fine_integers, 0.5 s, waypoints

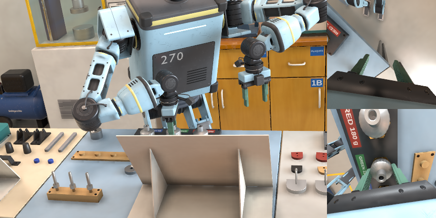R 262 -134 42, 0 -1 -100, 89 -46 0, 55. L 323 189 111, 0 0 -100, -1 100 0, 68. Base. Camera 1818 -601 862, -88 25 -41, 32 94 -12
26230,-13386,4175,26862,16239,-111,5530,32281,18934,11089,-103,31396,20,6834,0,0,0

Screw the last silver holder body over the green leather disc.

26249,-13253,3962,31320,-1016,18,4536,32321,18966,11075,-103,31398,23,6834,11,6,0
